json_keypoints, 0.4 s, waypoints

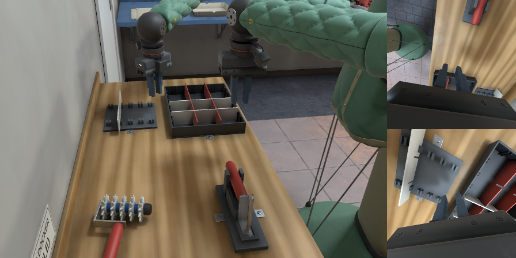R 816 95 952, -1 0 -100, -63 -78 0, 20. L 562 319 1043, 0 0 -100, 98 20 0, 20. Camera 644 1129 1436, 4 -86 -52, -100 -5 1
{"right": {"points": [816.3, 94.7, 1072.1, 828.3, 110.3, 952.0, 802.9, 79.0, 952.1]}, "left": {"points": [562.9, 319.2, 1163.3, 581.9, 323.3, 1043.2, 543.0, 315.5, 1043.3]}}

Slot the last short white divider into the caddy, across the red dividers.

{"right": {"points": [911.3, 114.0, 1067.1, 930.0, 121.7, 947.1, 892.9, 105.9, 947.1]}, "left": {"points": [562.6, 319.4, 1163.2, 581.5, 323.3, 1043.2, 542.7, 315.6, 1043.3]}}
